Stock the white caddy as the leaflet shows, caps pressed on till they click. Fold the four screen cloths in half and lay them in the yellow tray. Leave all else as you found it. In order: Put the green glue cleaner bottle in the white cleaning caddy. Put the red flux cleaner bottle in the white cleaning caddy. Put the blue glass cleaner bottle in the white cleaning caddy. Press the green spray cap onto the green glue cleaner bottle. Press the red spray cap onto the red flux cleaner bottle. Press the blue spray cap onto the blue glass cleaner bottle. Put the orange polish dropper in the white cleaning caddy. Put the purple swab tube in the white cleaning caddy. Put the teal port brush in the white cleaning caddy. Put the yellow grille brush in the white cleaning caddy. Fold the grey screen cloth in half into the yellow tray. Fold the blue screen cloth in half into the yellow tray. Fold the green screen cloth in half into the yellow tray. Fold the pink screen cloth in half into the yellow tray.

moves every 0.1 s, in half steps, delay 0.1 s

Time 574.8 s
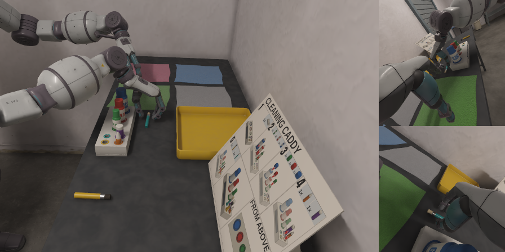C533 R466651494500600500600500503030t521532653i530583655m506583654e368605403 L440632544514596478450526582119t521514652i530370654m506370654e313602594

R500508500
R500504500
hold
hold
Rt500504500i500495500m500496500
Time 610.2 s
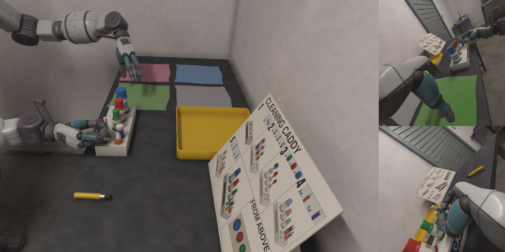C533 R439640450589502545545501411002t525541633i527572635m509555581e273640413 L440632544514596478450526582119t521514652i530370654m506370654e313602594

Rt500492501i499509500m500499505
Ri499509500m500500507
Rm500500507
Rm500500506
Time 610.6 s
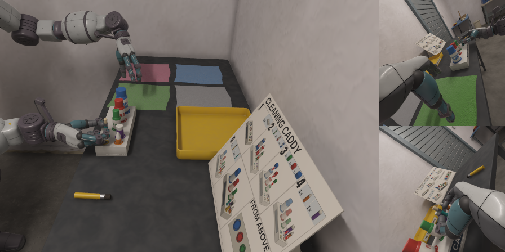C533 R439640450589502545545501411013t524534633i526581635m509554587e273640413 L440632544514596478450526582119t521514652i530370654m506370654e313602594

Rm500500504
hold
Rm500500501
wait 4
R485498493
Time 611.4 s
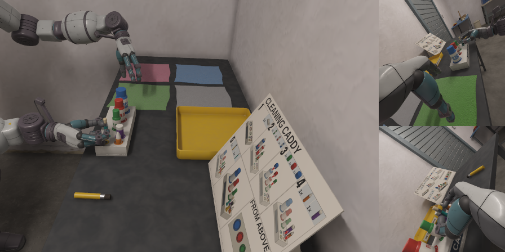C533 R439640450589502545545501411014t525533634i526583635m509554593e273640413 L440632544514596478450526582119t521514652i530370654m506370654e313602594

R469494483e476498466
R460486471498500505500e469498447
R461476461498502511500e464496457
R472464450496504518500e471496472
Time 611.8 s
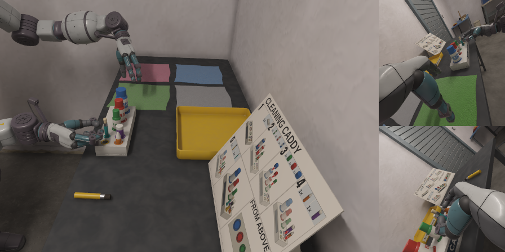C533 R433637445589505544544501410014t525533634i526583635m509554593e267639405 L440632544514596478450526582119t521514652i530370654m506370654e313602594

R484456448495506523500e492498465
R496460453494506525500e521500438
R502474457495506527500e541498422
R508484461493506528500e555496420
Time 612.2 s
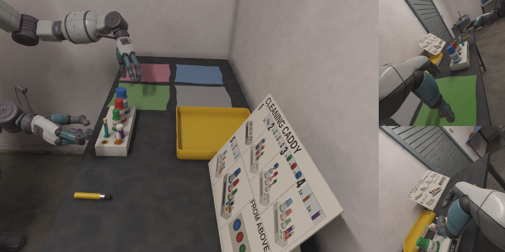C533 R430630435589521540540505409014t525533634i526583635m509554593e269639393 L440632545514596477450527582119t521514652i530370654m506370654e313602594

R512494466493506528500e560494429
R512498466492506526500e556496453
R512498468493506528500e547498477
R512498468493506528500e546500493
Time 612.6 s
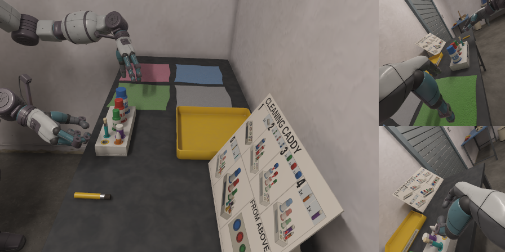C533 R432630427585540535535508406014t525533634i526583635m509554593e280638383 L440632544514596478450526582119t521514652i530370654m506370654e313602594

R514496468495506527500e548500498
R514500466493506528500e549500500
R514498466493506528500e551498501
R514498466493508528500e554496504
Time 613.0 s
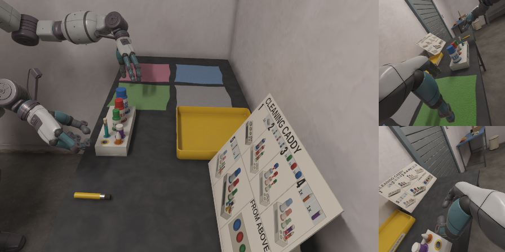C533 R434630420578555530529510405014t525533634i526583635m509554593e287638383 L440632544514596478450526582119t521514652i530370654m506370654e313602594

R514500466493508528500
R515498465493506528500
R514500468493506528500
R514500468495506527500
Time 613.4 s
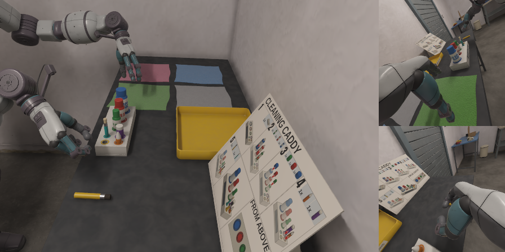C533 R436631412565573523522510403014t525533634i526583635m509554593e301637384 L440632544514596478450526582119t521514652i530370654m506370654e313602594

R514500468495506527500e562490502
R516498467493506528500e564486497
R515498465493508528500e563484499
R515498465493508528500
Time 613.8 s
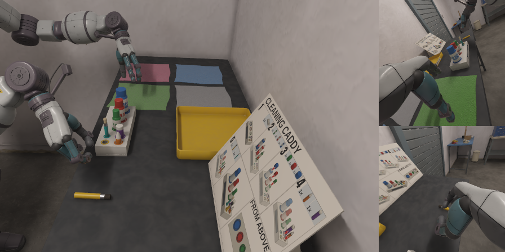C533 R438631405552583517517510402014t525533634i526583635m509554593e311635384 L440632544514596478450526582119t521514652i530370654m506370654e313602594

R514502468493506528500
R514500468495506527500
R516502467495506527500
R517508469493506528500
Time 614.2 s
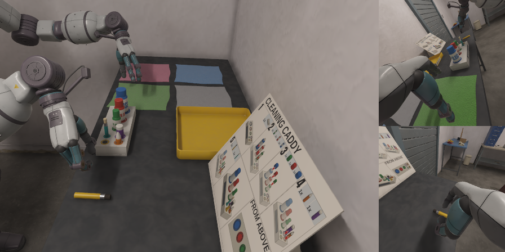C533 R441632397534594510509508401014t525533634i526583635m509554593e326630384 L440632544514596478450526582119t521514652i530370654m506370654e313602594

R515516469492506526500e546486524
R514528474492508526500e531498559
R511540482494506525500e524500576
R510540486493506523500e522498564
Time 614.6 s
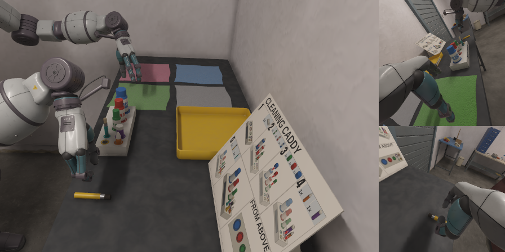C533 R443637390515599505503504400014t525533634i526583635m509554593e334629394 L440632544514596478450526582119t521514652i530370654m506370654e313602594

R508538487494504519500e520496546
R505530490494504515500e515496531
R504518492495502510500e512494521
R502510495
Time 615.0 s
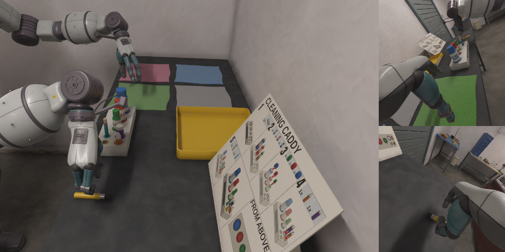C533 R444643388502600502500502400014t525533634i526583635m509554593e337628400 L440632544514596478450526582119t521514652i530370654m506370654e313602594

hold
hold
hold
hold
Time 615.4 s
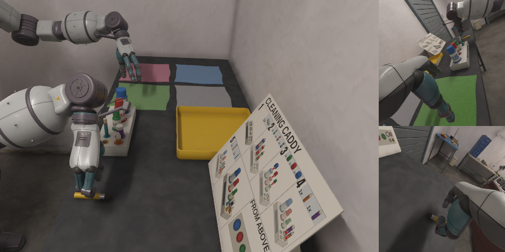C533 R444644387500600500500500400014t525533634i526583635m509554593e337628402 L440632544514596478450526582119t521514652i530370654m506370654e313602594

hold
R500502500
R499506503
R499510503
R498512501
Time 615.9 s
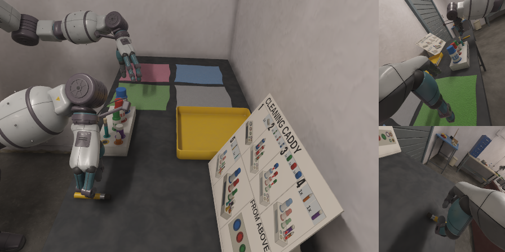C533 R444645388500600500500500400014t525533634i526583635m509554593e337628402 L440632544514596478450526582119t521514652i530370654m506370654e313602594

R498512501
R499512503
R499510503
R498510501
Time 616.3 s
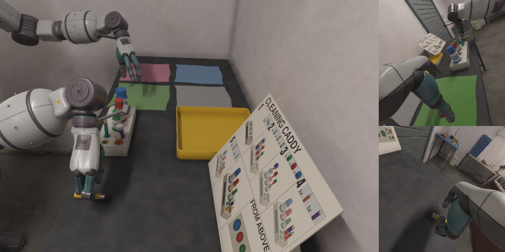C533 R444648388500600500500500400014t525533634i526583635m509554593e336628402 L440632544514596478450526582119t521514652i530370654m506370654e313602594

R498512501
R498512501
R499512503
R498512501
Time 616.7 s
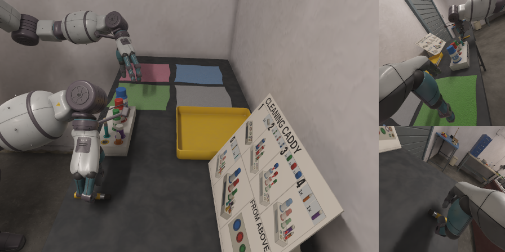C533 R443650388500600500500500400014t525533634i526583635m509554593e334629403 L440632544514596478450526582119t521514652i530370654m506370654e313602594

R500512500
R500512500
R500512500
R500512500
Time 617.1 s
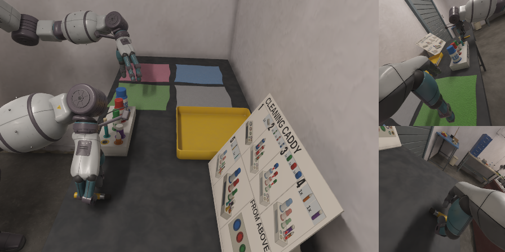C533 R443653388500600500500500400014t525533634i526583635m509554593e334629403 L440632544514596478450526582119t521514652i530370654m506370654e313602594

R500512500
R500512500
R500510500500502500500
R500508500
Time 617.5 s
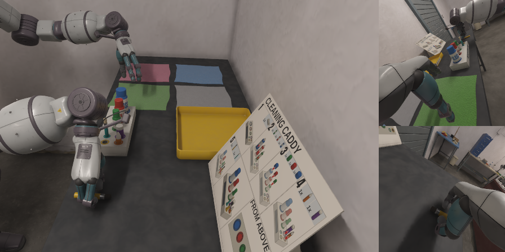C533 R443655388500600500500500400014t525533634i526583635m509554593e333630403 L440632544514596478450526582119t521514652i530370654m506370654e313602594

R500506500
R499508498
R500508500
R500508500
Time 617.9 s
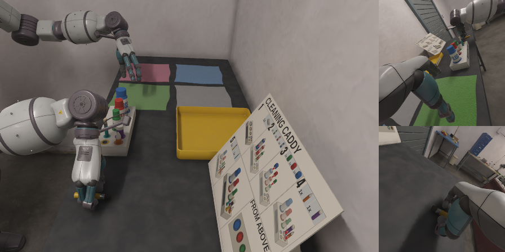C533 R443657388500600500499500400014t525533634i526583635m509554593e333630404 L440632544514596478450526582119t521514652i530370654m506370654e313602594

R500506500
R500500500i500500501
hold
hold
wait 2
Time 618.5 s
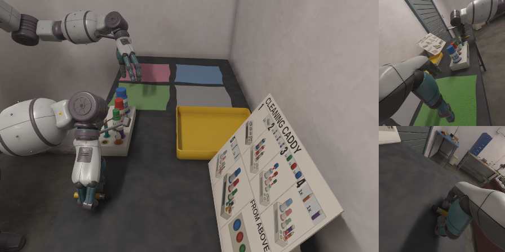C533 R443657388500600500499500400014t525533634i526582635m509554593e333630404 L440632544514596478450526582119t521514652i530370654m506370654e313602594

hold
hold
hold
R502502499i499501501
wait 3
Rt499502500i500498500
Rt500505500i501495500
Rt500505500
Ri501495500
Ri500495500
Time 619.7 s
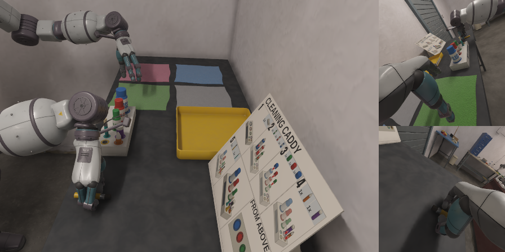C533 R443658388500600500499500400009t524537634i526579635m509554593e333630404 L440632544514596478450526582119t521514652i530370654m506370654e313602594

Ri500495500
Rt499502499i500495500
Rt500504500i501495501
R500502500t500500499i500500501
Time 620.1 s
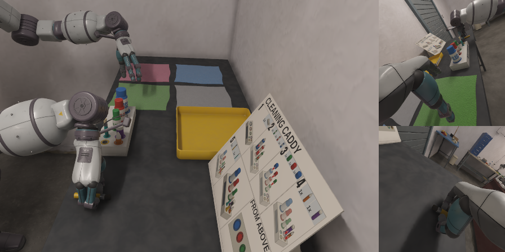C533 R443658388500600500499500400004t524539633i527573635m509554593e333630404 L440632544514596478450526582119t521514652i530370654m506370654e313602594

Rt500501499i500499499m500500499
Rt501503498i501497498m500499496
hold
Rt501504499i501496499m500500496
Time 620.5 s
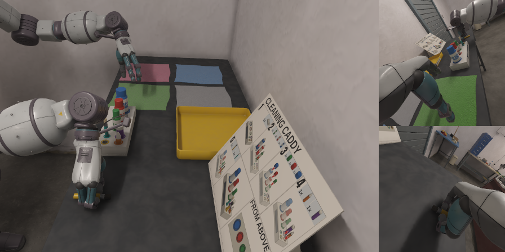C533 R443658388500600500499500400003t524540633i527572635m509554590e333630404 L440632544514596478450526582119t521514652i530370654m506370654e313602594

Rt500504499i500496499m500500496
Rm500500496
Rt500504499m500500496
R500504500m500500496
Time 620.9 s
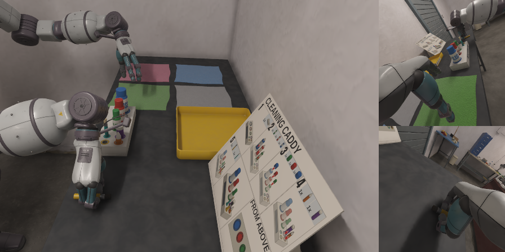C533 R443658388500600500499500400002t524540633i527572635m509554585e333630404 L440632544514596478450526582119t521514652i530370654m506370654e313602594

hold
R500502500m500501497
hold
hold
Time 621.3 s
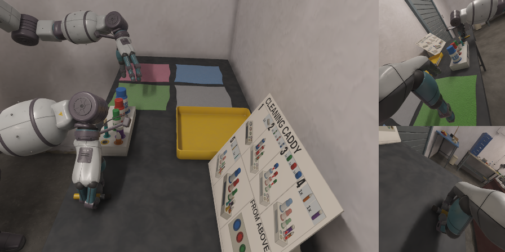C533 R443658388500600500499500400002t524540633i527572635m509554581e333630404 L440632544514596478450526582119t521514652i530370654m506370654e313602594

Rt501504499m500501498
hold
hold
hold
R500504500
hold
R500502500
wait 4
R500496500
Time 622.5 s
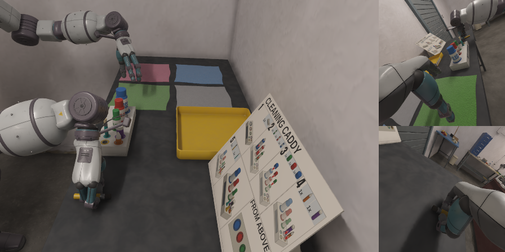C533 R443658388500600500499500400003t524541633i527572635m509556579e333630404 L440632544514596478450526582119t521514652i530370654m506370654e313602594

R500492500
R500488500
R500484500
R498482501
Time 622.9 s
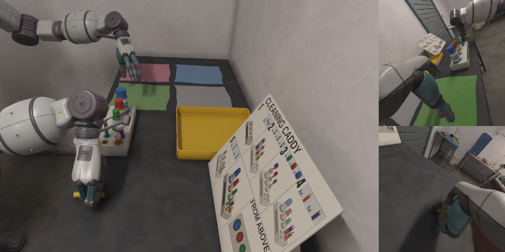C533 R443655388500600500499500400003t524541633i527572635m509556579e333630404 L440632544514596478450526582119t521514652i530370654m506370654e313602594

R498480501
R500482500
R502482499
R499482498
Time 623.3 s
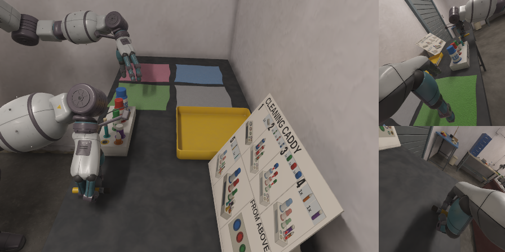C533 R443651388500600500499500400003t524541633i527572635m509556579e334629404 L440632544514596478450526582119t521514652i530370654m506370654e313602594

R497482499
R500482500
R500482500
R500476500
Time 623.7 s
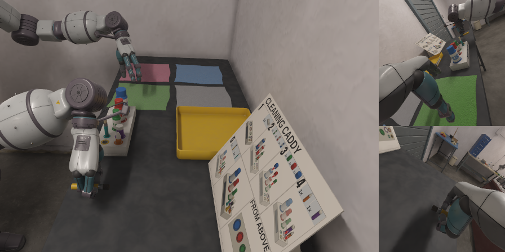C533 R443648388500600500499500400003t524541633i527572635m509556579e335629404 L440632544514596478450526582119t521514652i530370654m506370654e313602594

R500474500
R500476500e507496508
R500484500e505498515
R500492500e502500512
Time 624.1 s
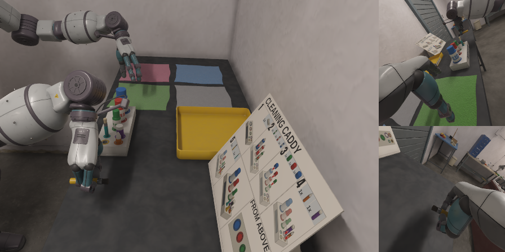C533 R443643388500600500499500400003t524541633i527572635m509556579e337628404 L440632544514596478450526582119t521514652i530370654m506370654e313602594

hold
hold
R498496505502498495500
R495490510505496490500
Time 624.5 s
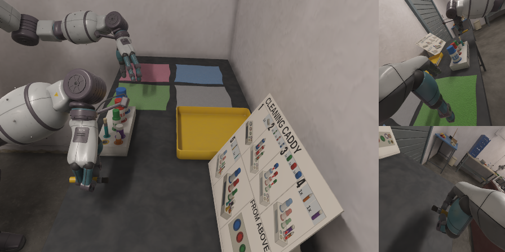C533 R443642388501600500499500400003t524541633i527572635m509556579e337628406 L440632544514596478450526582119t521514652i530370654m506370654e313602594

R490486514507494483500
R488482515507492478500
R486484515509492478500
R491482516509492478500
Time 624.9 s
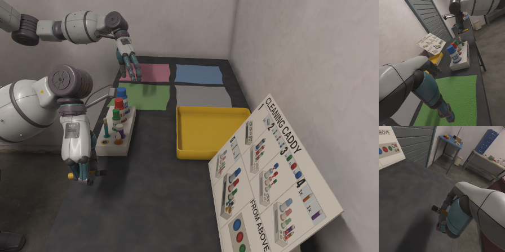C533 R442638392515599507506506400003t524541633i527572635m509556579e329632407 L440632544514596477450526582119t521514652i530370654m506370654e313602594

R491484516509492478500
R489484517509492478500
R489484517509492476500
R489484517509492476500e453514497
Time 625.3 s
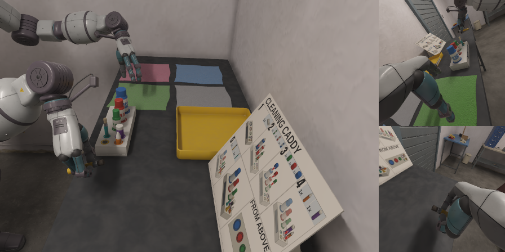C533 R441635395528595514512511401003t524541633i527572635m509556579e322634409 L440632544514596477450526582119t521514652i530370654m506370654e313602594

R489484517509492478500e454514476
R491484516511492477500e455512454
R491486516510492475500e455510444
R491484516510490475500e454506440
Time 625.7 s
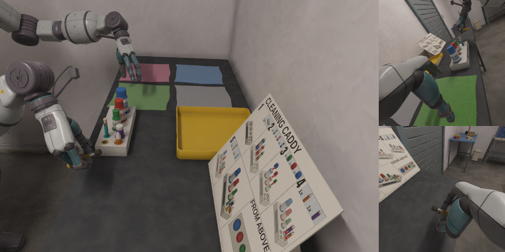C533 R439631399543587522520515403003t524541633i527572635m509556579e312637404 L440632544514596477450527582119t521514652i530370654m506370654e313602594

R489484518509490478500e457504437
R489484518509492478500e458500434
R493492522511492477500e456498435
R496492525511490477500e458496440
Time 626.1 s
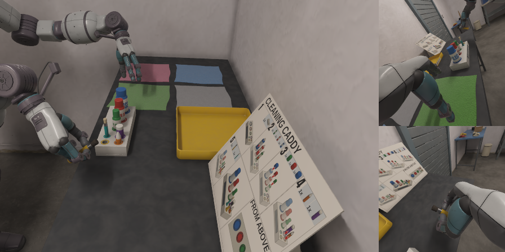C533 R438627404557576532529517406003t524541633i527572635m509556579e301638388 L440632544514596478450526582119t521514652i530370654m506370654e313602594

R495496529511490477500e455498463
R495496529510492475500e451504487
R495498534510492475500
R495498534511490477500
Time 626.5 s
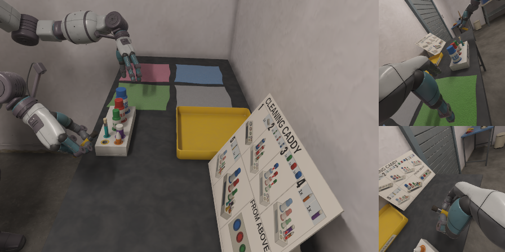C533 R437626410565565540537518409003t524541633i527572635m509556579e294638383 L440632544514596478450526582119t521514652i530370654m506370654e313602594

R498496532510490475500
R498500530509492476500t502504499i501495497e457500498
R497500533509492476500e463496483
R498498532510492475500e466496482
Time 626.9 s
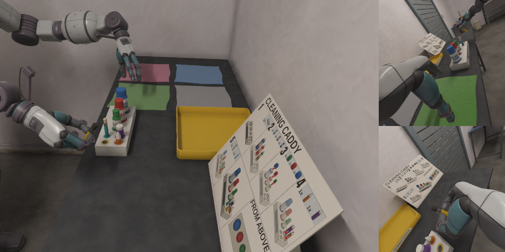C533 R437625418572550548546517413003t525540633i527572635m509556579e285638384 L440632544514596478450526582119t521514652i530370654m506370654e313602594

R498500532511492477500e470496481
R497500533511492477500e472498493
R498498532510492475500
R498500532509492476500
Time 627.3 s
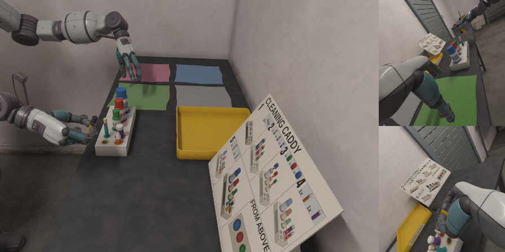C533 R437624426576531556555515418003t525540634i527571635m509556579e278638382 L440632544514596478450526582119t521514652i530370654m506370654e313602594

R498498532509492476500e479500507
R498500532511492477500e486498496
R500500532511490477500e487500500
R500500532511490477500e489502517
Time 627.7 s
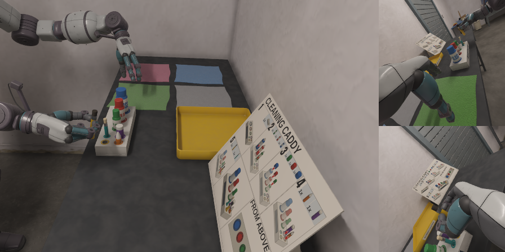C533 R436623433577514563562511422003t525540634i527571635m509556579e274638383 L440632544514596478450526582119t521514652i530370654m506370654e313602594

R504504535509492478500e490506539
R510512535507494483500
R517522530503496490500
R520528521
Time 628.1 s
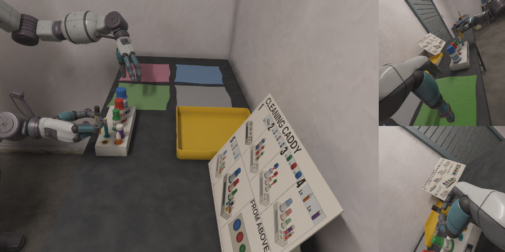C533 R438624441574502567567507426003t525540634i527571635m509556579e273639392 L440632544514596478450526582119t521514652i530370654m506370654e313602594

R514530510
R503526503
R498514501
R500504500
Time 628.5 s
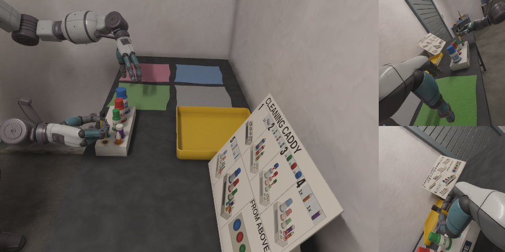C533 R440630442574502567567506426003t525540634i527571635m509556579e273640398 L440632544514596478450526582119t521514652i530370654m506370654e313602594

hold
hold
hold
hold
hold
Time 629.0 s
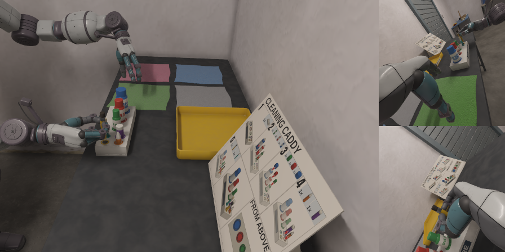C533 R440630442574502567567506426003t525540634i527571635m509556579e274640398 L440632544514596478450526582119t521514652i530370654m506370654e313602594

R498502501501500497500
R501506502
R503510501501500497500
R502508499
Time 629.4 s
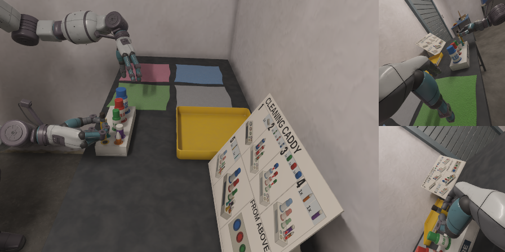C533 R440630442574501567567506426003t525540634i527571635m509556579e273640400 L440632544514596478450526582119t521514652i530370654m506370654e313602594

R500508500
R500508500
R500508500
R500508500
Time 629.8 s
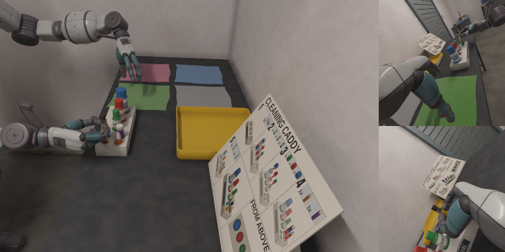C533 R440632442574500567567506426003t525540634i527571635m509556579e272640403 L440632544514596478450526582119t521514652i530370654m506370654e313602594

R500508500
R500508500t500504498i501496498
R500506500
R500506500
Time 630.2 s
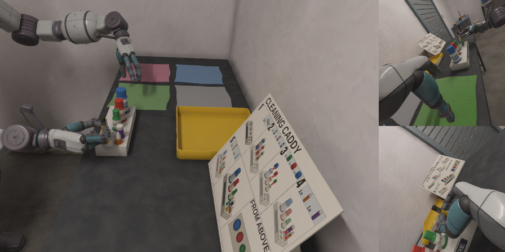C533 R440634442574500567567506426003t525540633i527571635m509556579e272640404 L440632544514596478450526582119t521514652i530370654m506370654e313602594

R500500500
hold
hold
hold
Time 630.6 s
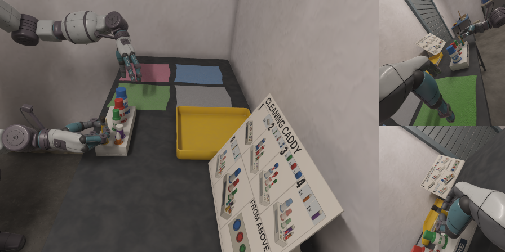C533 R440634442574500567567506426003t525540633i527571635m509556579e272640404 L440632544514596478450526582119t521514652i530370654m506370654e313602594

hold
hold
R500498500
R498496501
hold
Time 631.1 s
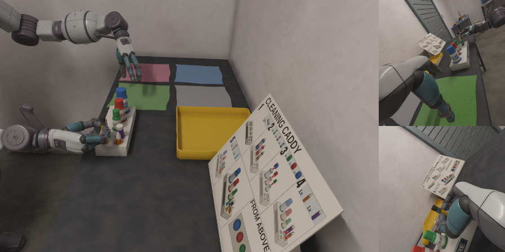C533 R440633442574500567567506426003t525540633i527571635m509556579e272640404 L440632544514596478450526582119t521514652i530370654m506370654e313602594

R496498499
R497500499
hold
hold
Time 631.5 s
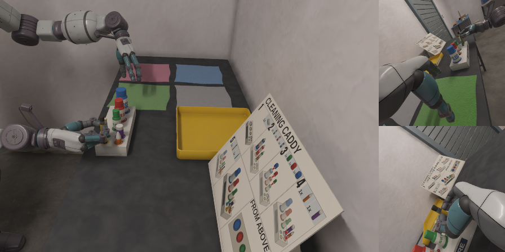C533 R440633442574500567567506426003t525540633i527571635m509556579e272640404 L440632544514596478450526582119t521514652i530370654m506370654e313602594

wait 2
Re502500489
Re506500475
R500500500e508498463
Re510498461
